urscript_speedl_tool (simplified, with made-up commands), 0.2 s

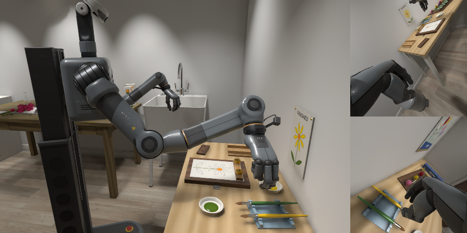R 258 361 550, -1 100 1, 3 1 -100, 23, tips 17 28 123, 25 67 124, 6 67 124, -13 40 66. L -26 347 1388, 0 100 -1, -81 1 59, 14, tips 16 -31 124, 25 -62 125, 6 -62 125, -14 -62 121. Base. Camera 487, 0 28 96, 100 2 0

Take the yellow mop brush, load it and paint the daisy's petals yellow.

right: speedl(in_tool([0.027, 0.126, 0.006, 0.00, -0.01, 0.12]), a=5)
right: rq_move(180)
right: set_thumb([0.000, 0.000, 0.000])
right: set_index([0.000, 0.000, 0.000])
right: set_middle([0.000, 0.000, 0.000])
right: set_ring([0.000, 0.000, 0.000])
left: speedl(in_tool([0.000, 0.000, 0.000, 0.00, 0.00, 0.00]), a=5)
left: rq_move(218)
left: set_thumb([0.000, 0.000, 0.000])
left: set_index([0.000, 0.000, 0.000])
left: set_middle([0.000, 0.000, 0.000])
left: set_ring([0.000, 0.000, 0.000])
set_base([0.000, 0.000, 0.00])
